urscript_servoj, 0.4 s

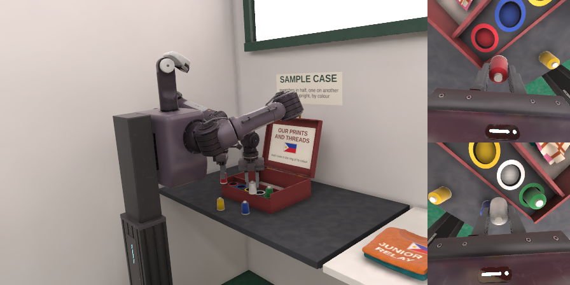R joints 110 28 -112 117 -71 9 134, 395 -79 121, 0 0 -100, 69 -72 0, 32. L joints 112 36 -117 119 -70 10 124, 404 133 120, -1 0 -100, -72 -70 0, 32. Torso joints 708. Base. Camera -653 -1185 653, 60 78 -21, 78 -62 -8
servoj([1.9169, 0.4807, -1.9598, 2.0440, -1.2310, 0.1652, 2.3360]) # right
rq_move(182) # right
servoj([1.9627, 0.6309, -2.0372, 2.0731, -1.2276, 0.1700, 2.1655]) # left
rq_move(182) # left
set_torso([0.708])
set_base([0.000, 0.000, 0.0000])

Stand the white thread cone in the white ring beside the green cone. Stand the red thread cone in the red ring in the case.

servoj([1.8890, 0.4077, -1.9670, 1.8691, -1.2262, 0.1926, 2.2419]) # right
rq_move(193) # right
servoj([1.9325, 0.5675, -2.0364, 1.9218, -1.2230, 0.1946, 2.0851]) # left
rq_move(191) # left
set_base([0.000, 0.000, -0.0002])
